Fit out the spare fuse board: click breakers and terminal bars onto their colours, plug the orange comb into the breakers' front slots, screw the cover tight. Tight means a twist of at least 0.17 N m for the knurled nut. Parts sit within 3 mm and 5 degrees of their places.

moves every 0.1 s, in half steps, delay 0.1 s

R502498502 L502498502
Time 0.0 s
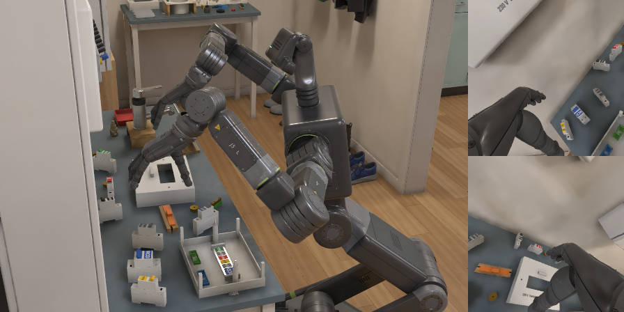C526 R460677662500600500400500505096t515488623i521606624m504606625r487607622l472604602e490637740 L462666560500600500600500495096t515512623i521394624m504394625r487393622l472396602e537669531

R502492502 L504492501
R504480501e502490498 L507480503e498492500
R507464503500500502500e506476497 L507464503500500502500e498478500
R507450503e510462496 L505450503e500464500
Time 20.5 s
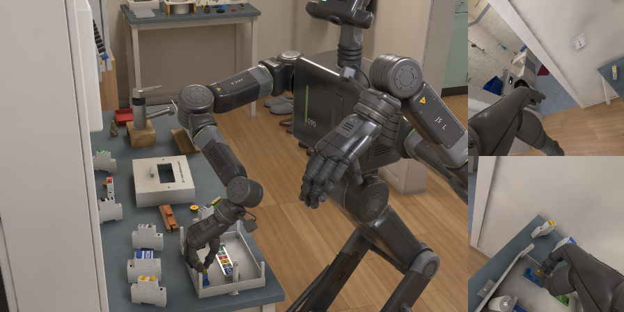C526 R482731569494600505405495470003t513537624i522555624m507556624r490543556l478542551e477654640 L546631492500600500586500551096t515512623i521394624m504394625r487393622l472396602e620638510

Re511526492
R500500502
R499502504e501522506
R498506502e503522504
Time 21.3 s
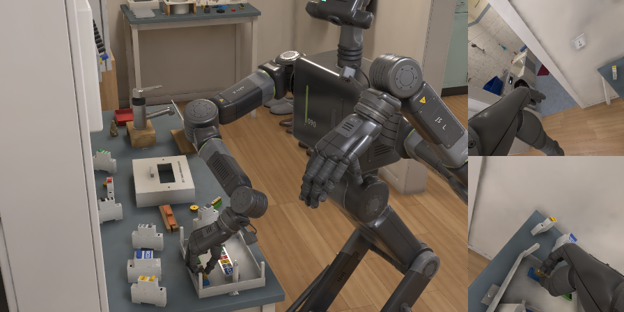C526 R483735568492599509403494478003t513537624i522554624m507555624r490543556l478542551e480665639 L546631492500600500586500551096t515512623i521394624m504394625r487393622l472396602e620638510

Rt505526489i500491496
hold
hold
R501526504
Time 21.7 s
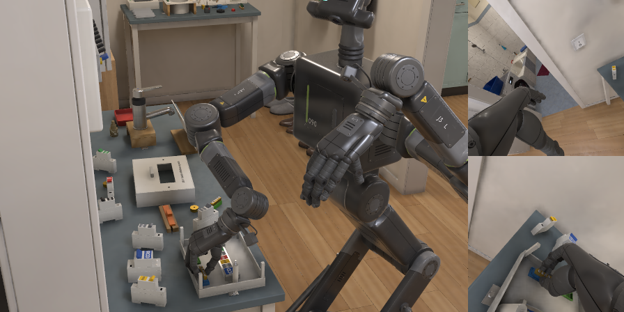C526 R483735568492599509403494478003t513537624i523554624m507556624r490543556l478542551e481667639 L546631492500600500586500551096t515512623i521394624m504394625r487393622l472396602e620638510

R501534504e509530503
R501536504t505524490i498492497m498490496e511538506
Rt504519493i498495498m499492498r500500501e509534507
R501522504t504513495i499497499m499495499r500499501l501499501
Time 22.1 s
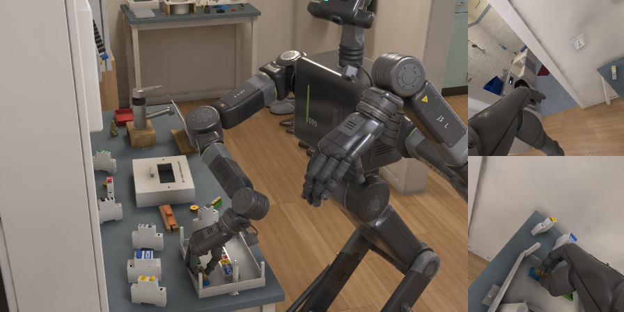C526 R483735568491599509403493478003t512537624i523555624m506556623r490543556l478542551e481669640 L547630493500600500586500551096t515512623i521394624m504394625r487393622l472396602e620638510

R499506504t504508498i500499500m500497500r500499502l501499502
R499498504t503506498i501500500m499498500r500499503l501499503e496486499
R501492504r500499504l501499503
R501490504
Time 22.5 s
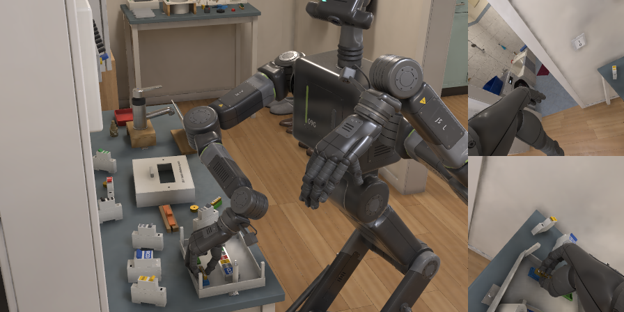C526 R483735568492599510403495478006t513536624i523556625m506557625r490542559l479541554e480668640 L546631492500600501586500551096t515512623i521394624m504394625r487393622l472396602e620638510

Rt502509497i499498499m500496498l500499502
Rt502510497i499497499m500494498l500500501
Rt501511497i499496499m500494497
Rt501512497m500493497l500500499
R500496502t500506498i500498499m500497498
Rt500500499i500501500m499500500l500499500
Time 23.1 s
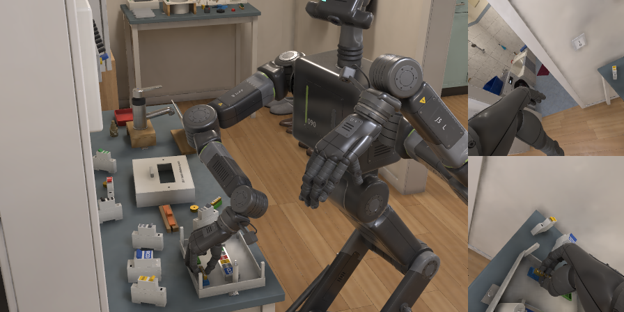C526 R483734568492599510403495478005t514536624i523556625m507557625r490541561l478540555e480668640 L546631492500600500586500551096t515512623i521394624m504394625r487393622l472396602e620638510

R500498502t500499500m499501500l500500501
R500500502t500498500i500502500m500502500
Rt500498500i500503500m500503500
Rt500498500i500504500m500503500
R500486502t500498500i500502500m500503500
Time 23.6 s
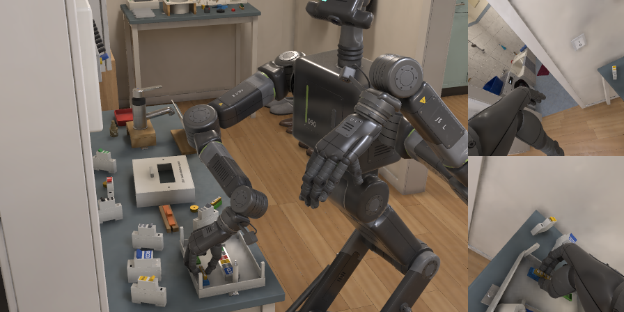C526 R483734568492599509403494478011t514533624i523559625m506559625r490541561l478540556e480668640 L546631492500600500586500551096t515512623i521394624m504394625r487393622l472396602e620638510

R500466502i500501500m500503500
R500434502t501499500i500501500m500503500r500500501l501500501
R501408504t501499500i500502500r500500502l501500502
R501396504t501499500m500501500l501499502
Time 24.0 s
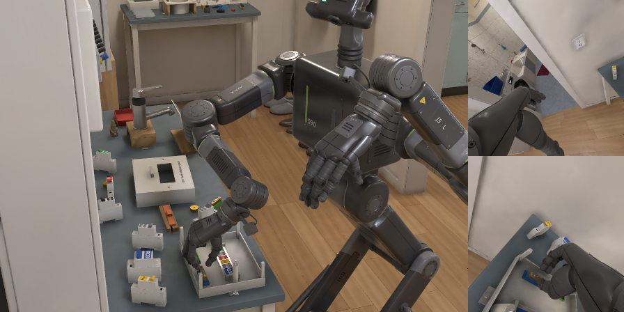C526 R483726568492599509403494478015t514532624i523561625m506563625r490541561l478540556e479664640 L546631492500600500586500551096t515512623i521394624m504394625r487393622l472396602e620638510

R500398502i500502501r500500502l500499502e487430498
R500414502t501497500i500503501m500502500r500500502l500500502e493434495
R500434502l500500502
R503464504r500500502
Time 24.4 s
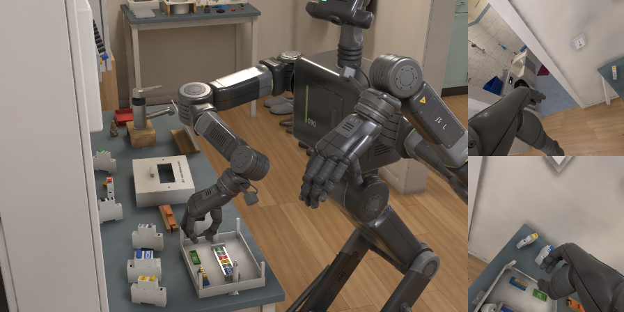C526 R483706568492599509403494478020t515530624i523564626m506565625r490541564l478539559e476649640 L546631492500600500586500551096t515512623i521394624m504394625r487393622l472396602e620638510

R500484502r500499501
Rr500499501
hold
hold
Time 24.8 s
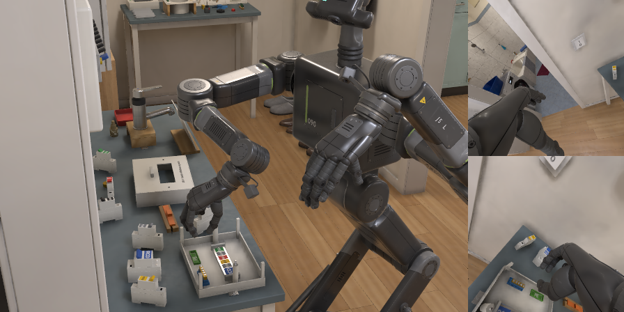C526 R483704568492599510403495478021t515529624i523565626m506565625r490540566l479539560e476648640 L546631492500600500586500551096t515512623i521394624m504394625r487393622l472396602e620638510

hold
hold
hold
hold
R501498504
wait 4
R501500504500500498500
R501504506499502494500
R499508506498506488500
R497512509499508480500
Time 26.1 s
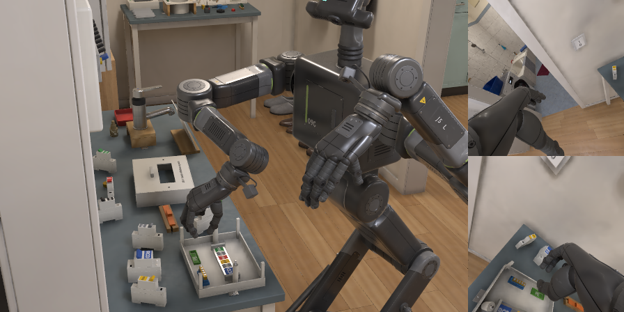C526 R483705569497600509402498479021t515529624i523565626m506565625r490540566l479539560e475649641 L546631492500600500586500551096t515512623i521394624m504394625r487393622l472396602e620638510

R497514509498510476500e491508516
R500518510495512470500e489506518
R500518510494514466500e488512522
R502518510491516459500e485516529
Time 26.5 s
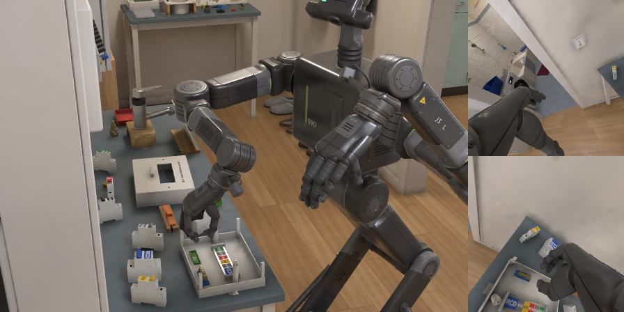C526 R483708570514599507402514486021t515529624i523565626m506565625r490540566l479539560e474651644 L546631492500600500586500551096t515512623i521394624m504394625r487393622l472396602e620638510

R504516510490520455500e485518533
R508512509488522451500e484518537 L501496504
R513508506485524446500e484522539
R521502502482528442500e485526543
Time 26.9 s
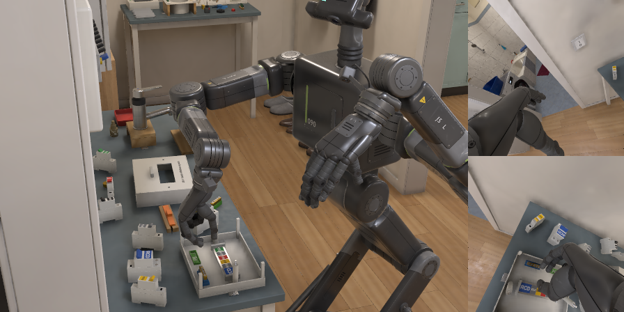C526 R486711571545589495411545497021t515529624i523565626m506565625r490540566l479539560e471654651 L546631492500600500586500551096t515512623i521394624m504394625r487393622l472396602e620638510

R528492497481530438500e489528541
R540482495479530435500e491532542
R552470493478530431500e493536542
R561456491479530426500e497538541
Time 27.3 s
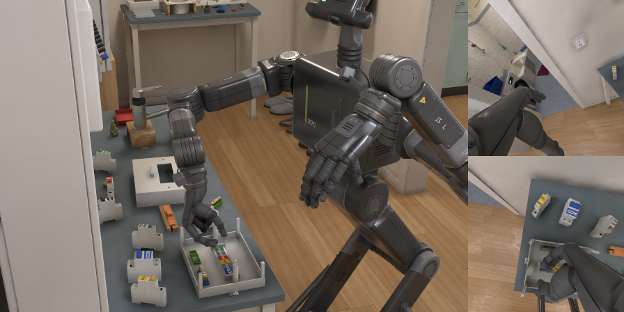C526 R494709568575560472439579504021t515529624i523565626m506565625r490540566l479539560e468660660 L546631492500600500586500551096t515512623i521394624m504394625r487393622l472396602e620638510

R565444491482532422500e501540538
R562430493486532417500e503542540
R548418496487534415500e503544542
R532408498491536410500e506546546
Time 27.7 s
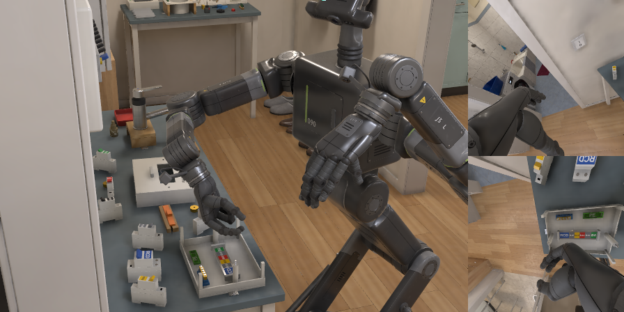C526 R506695565585510449490599502021t515529624i523565626m506565625r490540566l479539560e468668668 L546631492500600500586500551096t515512623i521394624m504394625r487393622l472396602e620638510

R511402502494536408500e508544547
R489400506498536405500e512542549
R467402510501536402500e515542550
R450412517503534402500e517540552
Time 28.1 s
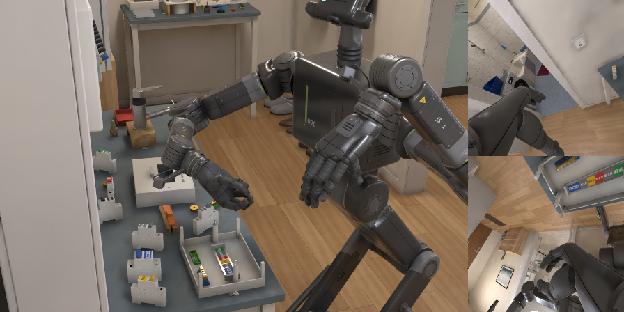C526 R504671564552455427559581492021t515529624i523565626m506565625r490540566l479539560e470678680 L546630492500600500586500551096t515512623i521394624m504394625r487393622l472396602e620638510

R431424522507534399500e517540554
R415438527511532399500e520538555
R406456533513528398500e522534555
R401472537513524400500e524530555
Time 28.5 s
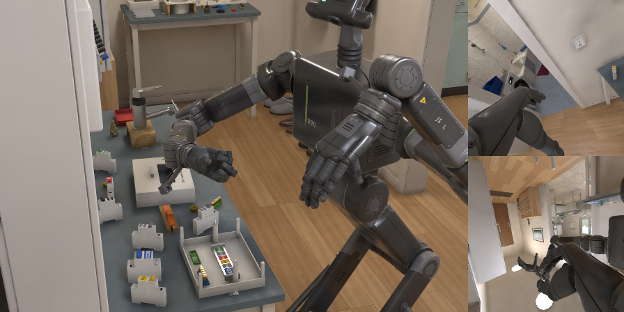C526 R486657569496444417594525478021t515529624i523565626m506565625r490540566l479539560e473685692 L546631492500600500586500551096t515512623i521394624m504394625r487393622l472396602e620638510

R397492540515524402500e522524555
R397510540519526409500e518514556
R398526542525530421500e514502556
R402542541531534434500e508490556
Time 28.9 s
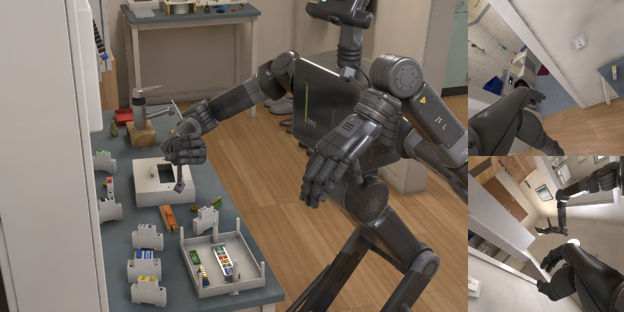C526 R463660576452473417587470460021t515529624i523565626m506565625r490540566l479539560e477687703 L546631492500600500586500551096t515512623i521394624m504394625r487393622l472396602e620638510

R410558544541534446500e503478552
R425574549549532455500e499468553
R444578561554528462500e499462551
R465588569559520465500e499460551
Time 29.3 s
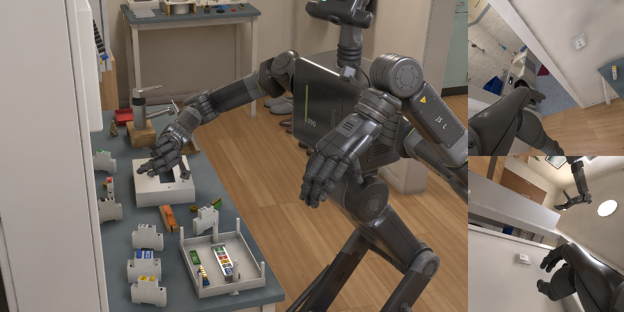C526 R448673585433513427565462434021t515529624i523565626m506565625r490540566l479539560e477683711 L546630492500600500586500551096t515512623i521394624m504394625r487393622l472396602e620638510

R491588575561510467500e502462546
R508584582561504467500e504462544
R526576589559498467500e505462542
R540568590557494468500e505464540
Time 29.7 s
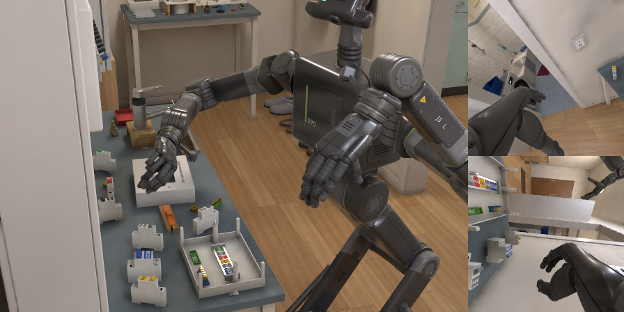C526 R447695603438559448553483417021t515529624i523565626m506565625r490540566l479539560e478673723 L546631492500600500586500551096t515512623i521394624m504394625r487393622l472396602e620638510

R551556595553488468500e508466537
R561544593549484469500
R567534594546482470500
R569524592542480470500
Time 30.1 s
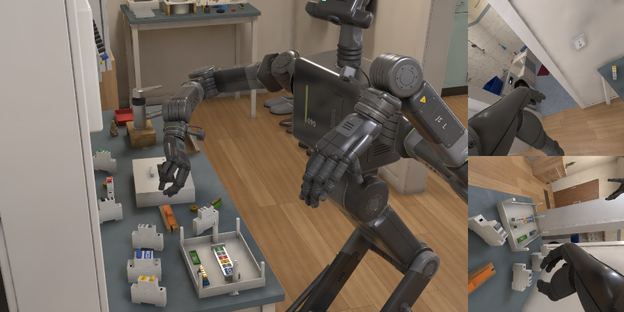C526 R458705621455583467558499419021t515529624i523565626m506565625r490540566l479539560e479668729 L546630492500600500586500551096t515512623i521394624m504394625r487393622l472396602e620638510

R568512586536478471500
R565504582534478472500
R564496576530478474500
R556492567524478476500
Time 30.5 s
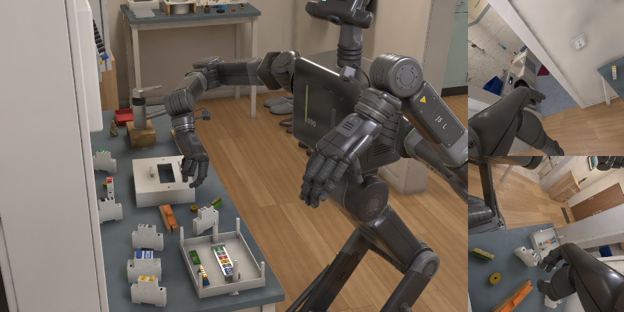C526 R475708641479597486572506431021t515529624i523565626m506565625r490540566l479539560e482661737 L546630492500600500586500551096t515512623i521394624m504394625r487393622l472396602e620638510

R551488560521480478500
R544486553517482481500
R536486546513484483500
R531488537512486486500
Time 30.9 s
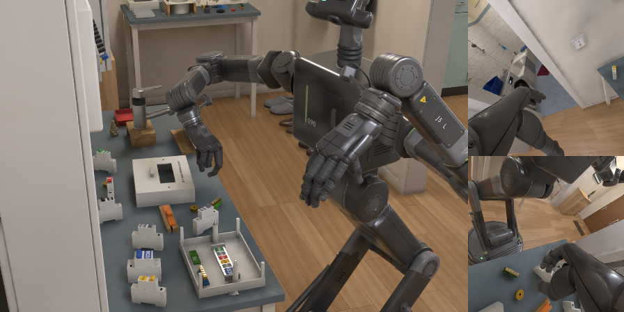C526 R484706651492600495580503440021t515529624i523565626m506565625r490540566l479539560e484659739 L546630492500600500586500551096t515512623i521394624m504394625r487393622l472396602e620638510

R524490530508490488500
R516492522507494491500
R508494513503496493500
R503496506
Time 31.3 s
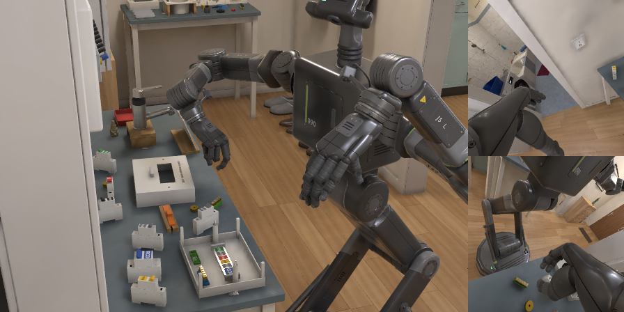C526 R489704657500600500584500446021t515529624i523565626m506565625r490540566l479539560e485657741 L546630492500600500586500551096t515512623i521394624m504394625r487393622l472396602e620638510

R500498502
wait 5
R498500498
hold
hold
